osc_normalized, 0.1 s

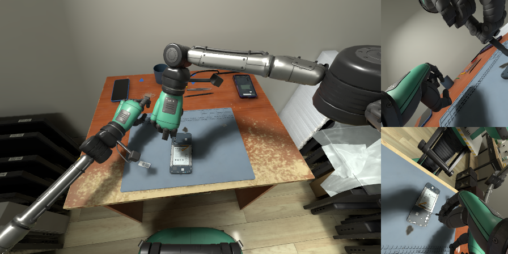R 439 61 851, 19 16 -97, -97 16 -17, 0, tips 15 36 125, 21 47 122, 4 52 123, -9 33 67, -19 34 62. L 555 163 822, 74 -24 -63, -53 37 -76, 11, tips 17 -29 106, 18 -65 108, 7 -44 74, -10 -40 66, -21 -39 60. Base. Head 0 44. Camera 149 1 1257, 60 0 -80, 0 -100 0

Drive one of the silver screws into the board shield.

[0.002, 0.002, 0.002, 0.002, -0.011, -0.061, 1.00, 0.000, 0.000, 0.000, 0.000, 0.000, 0.000, 0.000, 0.000, 0.000, 0.000, 0.000, 0.000, 0.000, 0.000, 0.000, 0.000, 0.000, 0.000, 0.000, 0.000, 0.000, 0.77, 0.000, 0.000, 0.000, 0.000, 0.000, 0.000, 0.000, 0.000, 0.000, 0.000, 0.000, 0.000, 0.000, 0.000, 0.000, 0.000, 0.000, 0.000, 0.000, 0.000]
